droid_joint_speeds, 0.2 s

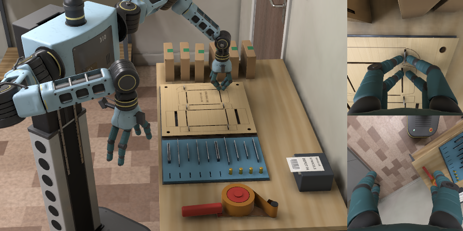R joints 118 60 -102 108 -73 98 138, 438 -254 1168, 0 0 -100, 0 100 0, 112, tips 19 -66 131, 19 66 131, -19 66 131, -19 -66 131. L joints 77 96 -121 78 -77 48 11, 262 630 836, 0 0 -100, 83 56 0, 5, tips 19 10 131, 19 -11 131, -19 -10 131, -19 9 131. Torso joints 782. Base. Camera 1151 -1137 2056, -44 69 -57, 85 53 -2

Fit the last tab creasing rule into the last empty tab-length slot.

[0.00, 0.00, 0.00, 0.00, 0.00, 0.00, 0.00, 0.00, 0.000, 0.000, 0.000, 0.000, 0.000, 0.000, 0.000, 0.000, 0.000, 0.000, 0.000, 0.000, -0.01, 0.31, 0.30, 0.67, -0.54, 0.20, 0.56, 0.81, 0.000, 0.020, 0.000, 0.000, -0.009, 0.000, 0.000, -0.015, 0.000, 0.000, 0.018, 0.000, 0.000, 0.000, 0.000, 0.00]
